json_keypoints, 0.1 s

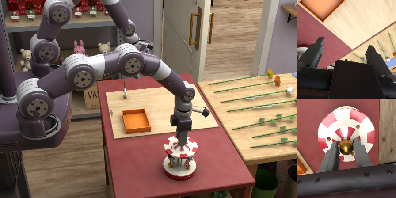R 572 -75 166, 0 0 -100, 0 -100 0, 34. L 469 281 304, 32 7 -95, 68 68 28, 94. Base. Camera 253 -1185 1093, 14 83 -54, 99 -16 1
{"right": {"points": [571.7, -74.9, 285.5, 572.0, -47.7, 165.5, 572.0, -101.8, 165.5]}, "left": {"points": [431.2, 272.7, 417.2, 508.2, 319.5, 319.6, 430.4, 242.4, 287.9]}, "base": [0.0, 0.0, 0.000]}

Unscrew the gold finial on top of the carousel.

{"right": {"points": [572.0, -74.8, 285.6, 578.7, -45.5, 165.6, 565.7, -104.2, 165.6]}, "left": {"points": [431.2, 272.7, 417.2, 508.2, 319.6, 319.5, 430.5, 242.5, 287.8]}}
